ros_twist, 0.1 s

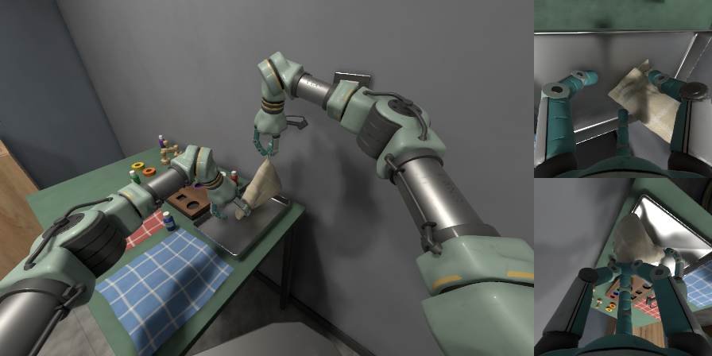R 672 -223 224, 24 0 -97, -54 83 -13, 0, tips 0 -6 146, 6 1 141, -6 8 147. L 640 -99 42, 13 -37 -92, 89 -37 27, 79, tips 0 48 147, 41 -24 147, -41 -23 147. Base. Head -19 35. Camera 111 -30 534, 78 -26 -57, -32 -95 0

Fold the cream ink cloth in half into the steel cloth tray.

right_twist: {linear: {x: 0.000, y: 0.000, z: 0.000}, angular: {x: 0.00, y: 0.00, z: 0.00}}
right_gripper: {position: 0.027}
right_thumb: {thumb_x: 0.000, thumb_y: 0.000, thumb_z: 0.000}
right_index: {index_x: 0.000, index_y: 0.000, index_z: 0.000}
right_middle: {middle_x: 0.000, middle_y: 0.000, middle_z: 0.000}
left_twist: {linear: {x: -0.001, y: -0.019, z: 0.006}, angular: {x: 0.00, y: 0.00, z: 0.00}}
left_gripper: {position: 0.079}
left_thumb: {thumb_x: 0.000, thumb_y: 0.000, thumb_z: 0.000}
left_index: {index_x: 0.000, index_y: 0.000, index_z: 0.000}
left_middle: {middle_x: 0.000, middle_y: 0.000, middle_z: 0.000}
cmd_vel: {linear: {x: 0.000, y: 0.000}, angular: {z: 0.00}}
head: {pan: 0.00, tilt: 0.00}
